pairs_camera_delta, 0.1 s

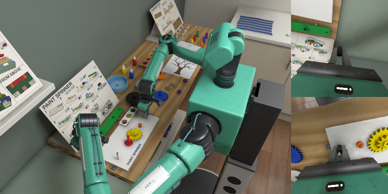R 3 102 1371, 0 73 68, -44 61 -65, 17. L -293 214 1085, -35 56 75, -43 62 -66, 17. Base. Camera 1050, 0 -73 -68

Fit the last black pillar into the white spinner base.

R: position x=+1 y=+1 z=+0 rotation rx=-0.4 ry=+0.0 rz=+0.0 grip=+9 | L: position x=+0 y=+0 z=+0 rotation rx=+0.0 ry=-0.1 rz=+0.1 grip=-17 | base forward=+0 left=+0 turn_left=+0.0
